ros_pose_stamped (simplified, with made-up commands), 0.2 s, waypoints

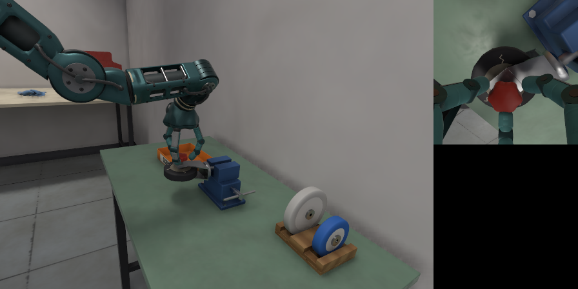R 568 52 148, 0 0 -100, 32 -95 0, 44, tips 0 -30 152, 26 15 152, -26 15 152. Base. Camera 291 -561 446, 51 78 -36, 85 -52 6
pose: {position: {x: 0.5676, y: 0.0518, z: 0.1477}, orientation: {x: 0.987, y: 0.161, z: 0.000, w: 0.001}}
gripper: {position: 0.0437}
thumb: {thumb_x: 0.0000, thumb_y: -0.0304, thumb_z: 0.1517}
index: {index_x: 0.0262, index_y: 0.0151, index_z: 0.1517}
middle: {middle_x: -0.0259, middle_y: 0.0150, middle_z: 0.1517}
base: {forward: 0.0000, left: 0.0000, turn_left: 0.000}

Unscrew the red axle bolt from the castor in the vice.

pose: {position: {x: 0.5668, y: 0.0513, z: 0.1476}, orientation: {x: 0.998, y: -0.057, z: -0.001, w: 0.001}}
gripper: {position: 0.0472}
thumb: {thumb_x: 0.0000, thumb_y: -0.0317, thumb_z: 0.1527}
index: {index_x: 0.0275, index_y: 0.0157, index_z: 0.1528}
middle: {middle_x: -0.0279, middle_y: 0.0164, middle_z: 0.1527}
base: {forward: 0.0001, left: 0.0000, turn_left: 0.000}
